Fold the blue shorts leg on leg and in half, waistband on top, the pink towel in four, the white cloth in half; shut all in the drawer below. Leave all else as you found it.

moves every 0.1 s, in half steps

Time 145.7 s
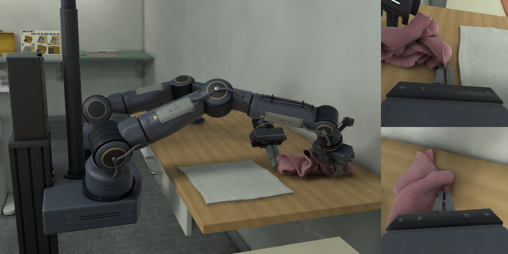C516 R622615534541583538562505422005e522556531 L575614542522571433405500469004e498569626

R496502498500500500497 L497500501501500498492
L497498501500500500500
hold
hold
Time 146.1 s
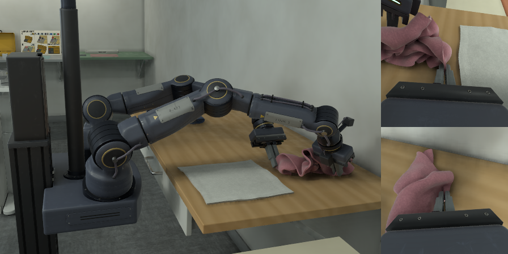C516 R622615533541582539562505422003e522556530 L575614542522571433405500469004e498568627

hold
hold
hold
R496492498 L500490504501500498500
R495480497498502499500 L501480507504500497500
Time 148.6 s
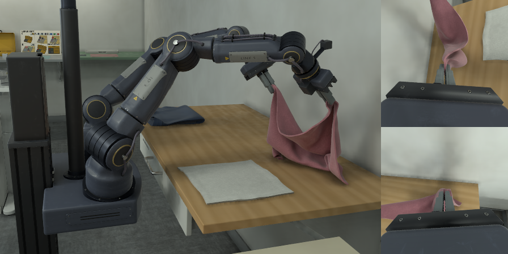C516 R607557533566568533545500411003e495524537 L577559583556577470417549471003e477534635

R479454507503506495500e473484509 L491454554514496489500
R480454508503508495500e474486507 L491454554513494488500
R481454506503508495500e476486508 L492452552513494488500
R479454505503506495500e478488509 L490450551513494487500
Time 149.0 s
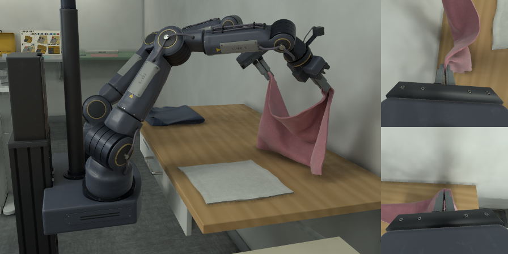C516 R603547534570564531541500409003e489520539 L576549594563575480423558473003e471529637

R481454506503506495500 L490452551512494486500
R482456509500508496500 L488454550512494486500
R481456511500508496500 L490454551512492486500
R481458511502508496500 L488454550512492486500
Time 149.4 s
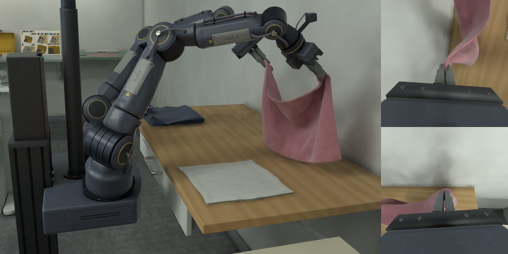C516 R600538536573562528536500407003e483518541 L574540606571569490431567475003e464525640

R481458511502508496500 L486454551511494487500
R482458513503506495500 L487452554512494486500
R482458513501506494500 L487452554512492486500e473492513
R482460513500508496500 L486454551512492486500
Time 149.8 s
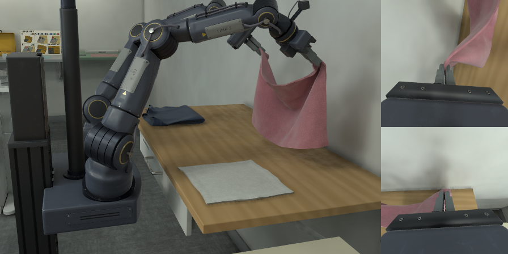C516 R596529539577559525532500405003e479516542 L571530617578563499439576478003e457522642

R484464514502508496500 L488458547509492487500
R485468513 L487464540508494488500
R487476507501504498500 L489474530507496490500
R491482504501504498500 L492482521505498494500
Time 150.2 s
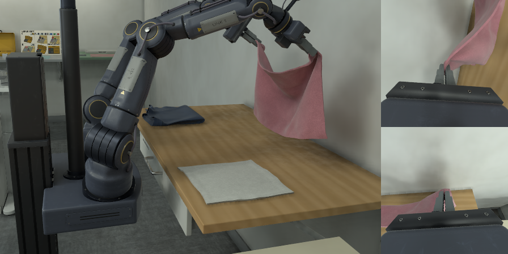C516 R594523541578558523528500404003e476516544 L569523625582557505445581480003e452519644

Re502504510 L496488509
hold
hold
L498498499
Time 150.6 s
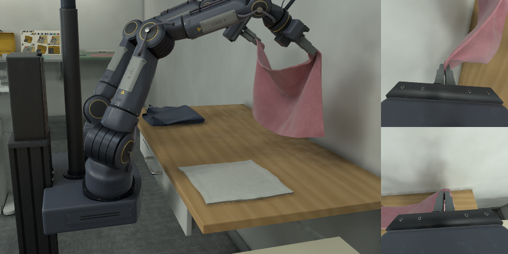C516 R594523542579558523528500404003e476516545 L569523626582556506446582480003e451519644

L498498499501500498500
hold
hold
hold
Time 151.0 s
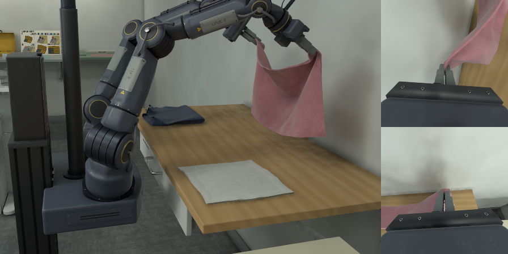C516 R593522542579558523528500404003e476516545 L569523626583556506446582481003e451519644

R497498496
hold
hold
hold
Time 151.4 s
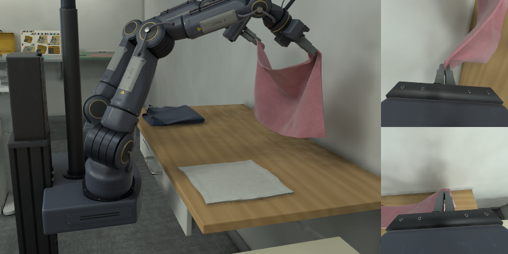C516 R593522541578558523528500404003e476516545 L569523626583556506446582481003e451519644

hold
hold
hold
hold
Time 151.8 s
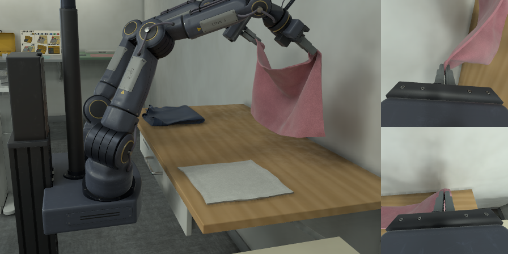C516 R593522541579558523528500404003e476516545 L569523626583556506446582481003e451519644

hold
hold
hold
hold
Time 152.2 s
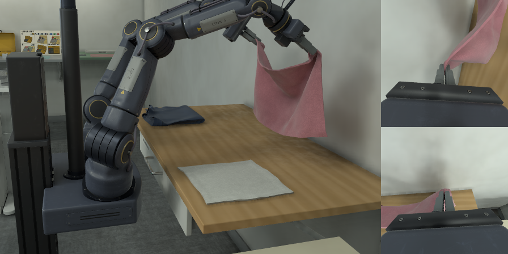C516 R593522541578558523528500404003e476516545 L569523626583556506446582481003e451519644

hold
hold
hold
hold
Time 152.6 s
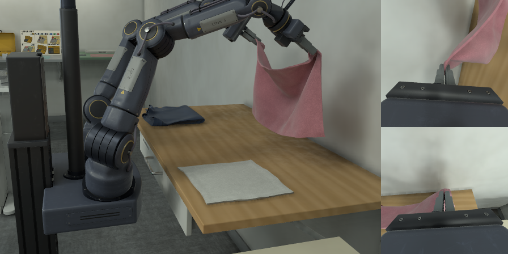C516 R593522541578558523528500404003e476516545 L569523626583556506446582481003e451519644

hold
hold
hold
hold
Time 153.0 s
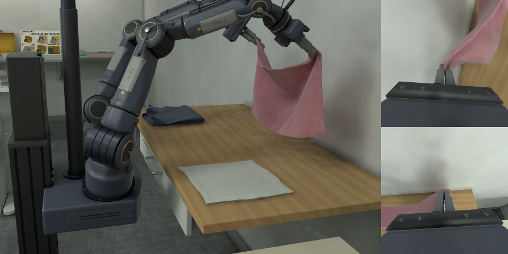C516 R593522541579558523528500404003e476516545 L569523626583556506446582481003e451519644

hold
hold
hold
hold
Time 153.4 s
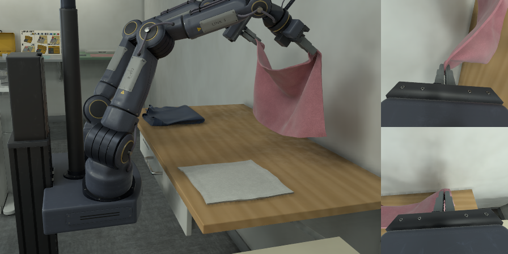C516 R593522541579558523528500404003e476516545 L569523626583556506446582481003e451519644

hold
hold
hold
hold
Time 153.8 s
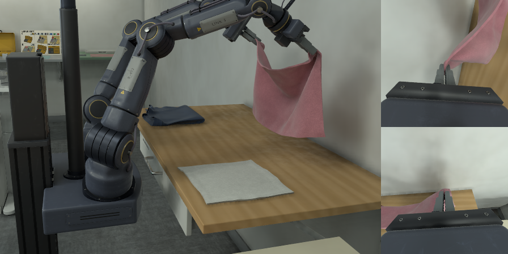C516 R593522541578558523528500404003e476516545 L569523626583556506446582481003e451519644

hold
hold
hold
hold
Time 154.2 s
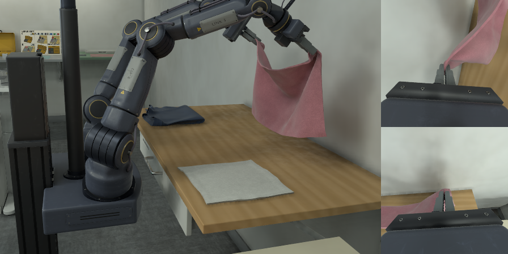C516 R593522541579558523528500404003e476516545 L569523626583556506446582481003e451519644

hold
hold
hold
hold
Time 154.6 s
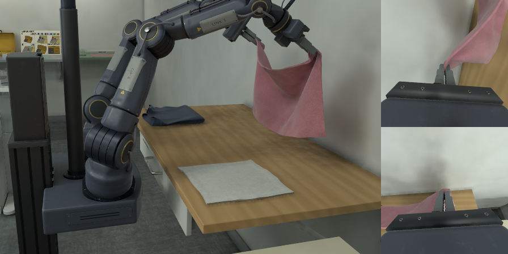C516 R593522541579558523528500404003e476516545 L569523626583556506446582481003e451519644

hold
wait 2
R495500502 L487498500500498500500
R492500503500500500500 L476500499499494502500
R485500504 L462502501498492504500
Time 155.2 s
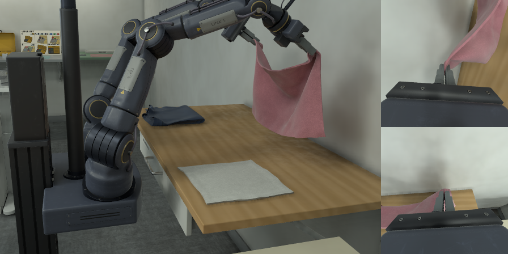C516 R593523542578558523528500404003e475516545 L567523626582557507446581479003e449518644

R481504506500500500500 L451502500500490504500
R478504509500498500500 L439504501499486506500
R478504509499498502500 L432504502499484506500
R477504511499498502500 L432504502499484506500
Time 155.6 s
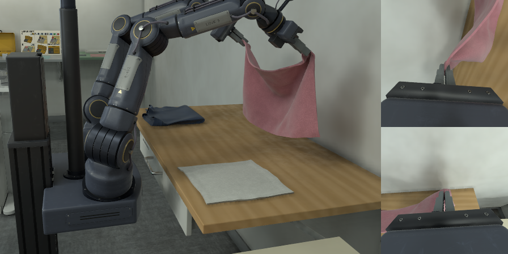C516 R589524544578558524530500404003e471515546 L555524626579560514445579473003e439514644

R476506513 L430506501498484508500
R475506510499498502500 L431506499498484508500
R476506508 L428506500498484508500
R478506509 L430506501496484507500
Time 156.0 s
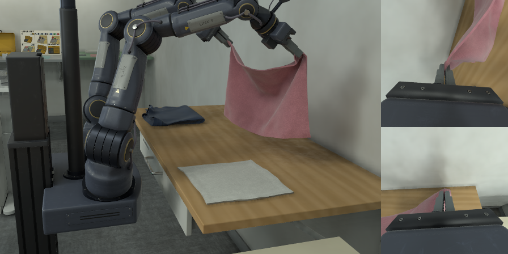C516 R584525546577559525531500405003e466514547 L540525627573564523444576466003e428511641

R477506511499498502500 L430506501496482507500
R477504511e482502509 L430504501498482508500
R478504509500498500500e482502509 L431504499498484508500
R477506511500498500500e480500508 L431506499498484508500
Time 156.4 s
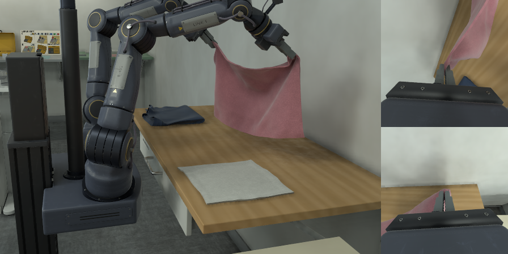C516 R580527549576560526533500405003e461514549 L525527627567568530445572458003e417509639

R474504512499498502500e479498505 L428506500498484508500
R475506510499498502500e481498506 L428504500498484508500
R475506510e481500506 L428506500496484507500
R477506511501498503500e481500506 L428506500498484508500
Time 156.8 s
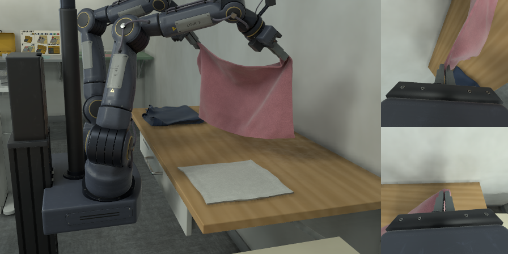C516 R575528551575561527534500406003e456513550 L510528627559572537447569451003e407509636

R478504509499498502500 L431506499498484508500
R480504508 L436504497498484508500
R480504508500498500500 L445504499496486507500
R484504505 L457502501497490505500
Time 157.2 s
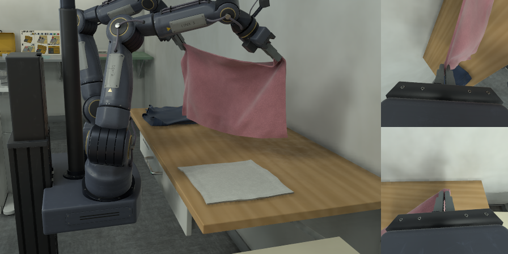C516 R570530554574561528536500407003e453513551 L497530627551575542449565444003e400509634

R490502502 L470502498498494504500
R496500500 L483500498499496502500
R496498498
hold
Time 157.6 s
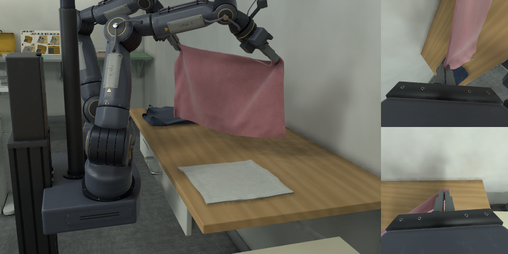C516 R569530554574561528536500407003e451513551 L493530627548576543450564442003e397510633

hold
hold
hold
L497498496
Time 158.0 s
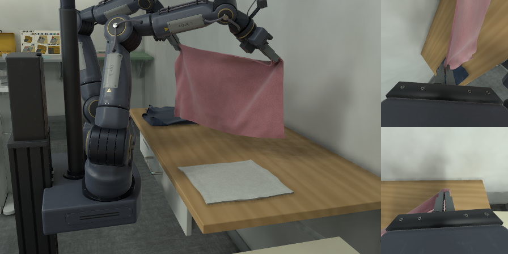C516 R569530554574561528536500407003e451513551 L493530627548576543450564442003e398510633

L498498495
hold
hold
hold
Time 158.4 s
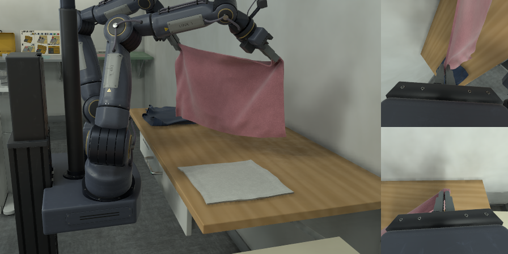C516 R569530554574561528536500407003e451513551 L493530627548576543450564442003e398510633

hold
hold
hold
hold
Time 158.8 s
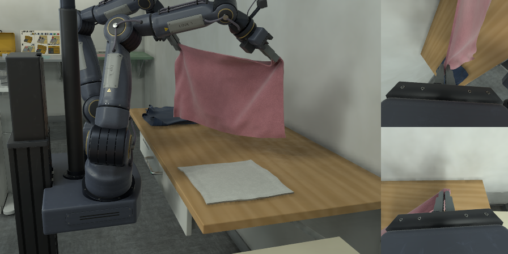C516 R569530554574561528536500407003e451513551 L493530627548576543450564442003e398510633

hold
hold
hold
hold
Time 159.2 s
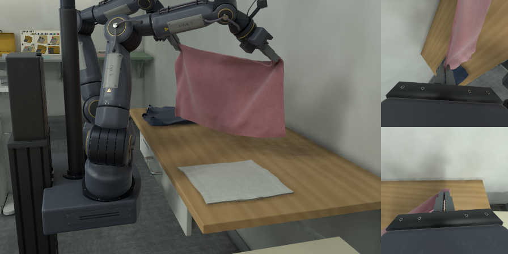C516 R569530554574561528536500407003e451513551 L493530627548576543450564442003e398510633

hold
hold
hold
hold
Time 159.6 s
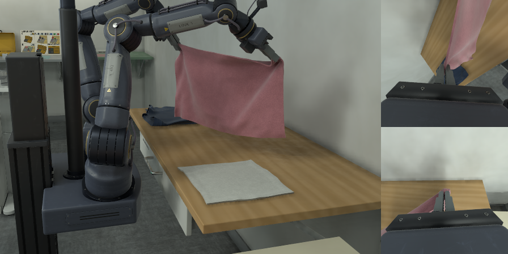C516 R569530554574561528536500407003e451513551 L493530627548576543450564442003e398510633

hold
hold
hold
hold
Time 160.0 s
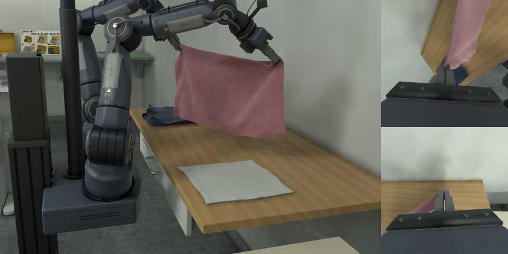C516 R569530554574561528536500407003e451513551 L493530627548576543450564442003e398510633

hold
hold
hold
hold
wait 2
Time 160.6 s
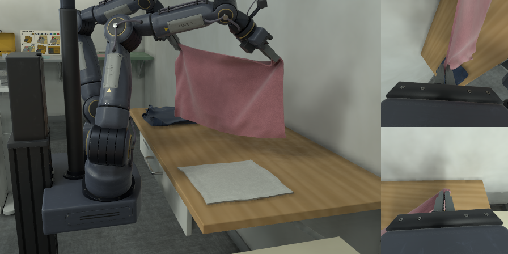C516 R569530554574561528536500407003e451513551 L493530627548576543450564442003e398510633

hold
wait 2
R498508499 L496508498
R498518499499500502500 L498518499
R498530499 L500530500
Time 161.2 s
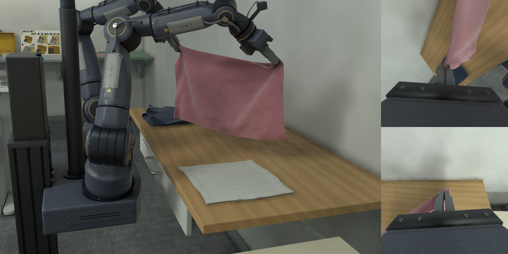C516 R569532554573562528536500407003e451513551 L493532627548576543450564442003e397510633

R500540500499500502500 L500538500
R503544504499500502500e502506510 L501544503
R504546506498500504500e506508514 L503548504
R505542507e507508513 L506544505
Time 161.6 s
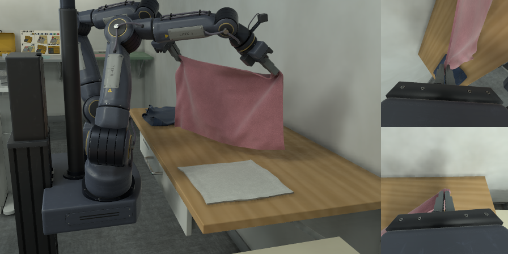C516 R570541555572564528536500407003e452514553 L494542628548576543450564442003e395510632

R506536510499500502500e510508512 L507534508
R513528515501500503500 L514526516497500501500
R521522524500500504500 L521522524
R531520531 L530520530496500503500
